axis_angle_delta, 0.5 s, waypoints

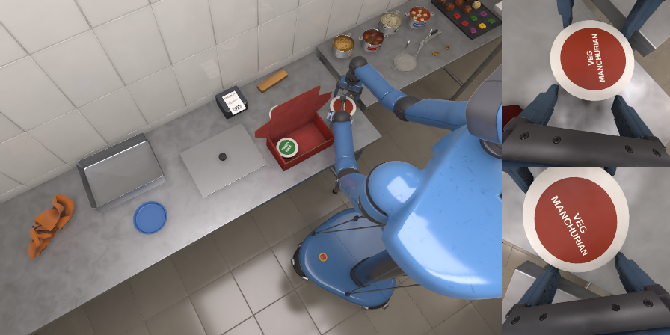R 607 -283 44, -4 6 -100, 81 59 0, 90. L 531 -180 40, 31 -43 -85, -81 -58 0, 88. Base. Camera 41 624 1496, 33 -20 -92, -56 -83 -2

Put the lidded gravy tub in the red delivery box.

right position: -0.6 0.6 0.0; rotation: -0.08 -0.56 -0.83 0.4; gripper: 9.1
left position: 0.7 -0.9 0.0
base: 0.0 0.0 0.0
